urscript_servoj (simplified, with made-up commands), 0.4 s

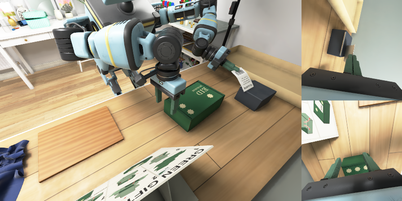R joints 141 23 -100 61 -76 93 -51, 656 -190 155, 3 1 -100, -100 3 -3, 66. L joints 145 37 -125 108 -159 71 15, 693 245 136, 93 22 -31, 32 -5 95, 0. Torso joints 293. Base. Camera 888 -439 503, -57 44 -69, 63 77 -2
right: servoj([2.4534, 0.3965, -1.7488, 1.0562, -1.3198, 1.6185, -0.8934])
right: rq_move(103)
left: servoj([2.5276, 0.6496, -2.1896, 1.8867, -2.7798, 1.2375, 0.2632])
left: rq_move(254)
set_torso([0.293])
set_base([0.000, 0.000, 0.0000])

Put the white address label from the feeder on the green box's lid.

right: servoj([2.4511, 0.3976, -1.7496, 1.0572, -1.3204, 1.6168, -0.8934])
left: servoj([2.5161, 0.4044, -2.1167, 1.9072, -2.6859, 1.5152, 0.3690])
left: rq_move(255)
set_torso([0.294])
set_base([0.000, 0.000, -0.0003])
